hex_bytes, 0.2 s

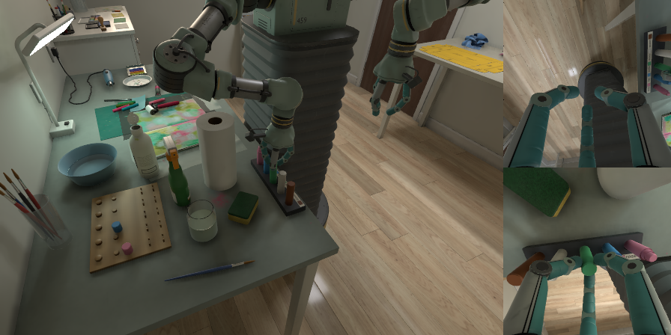R 71 553 678, -8 100 4, 23 -2 97, 21, tips 0 -17 145, 19 9 146, -13 12 145. L 363 377 706, 0 100 1, -80 0 -60, 28, tips 0 22 147, 19 -11 147, -19 -11 146. Base. Camera 648, 0 64 77, 100 0 0

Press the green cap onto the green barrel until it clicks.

800800800800800800C698007A781783C8288087A6812818800800800800800800CDB800800800800800800800800800800800800
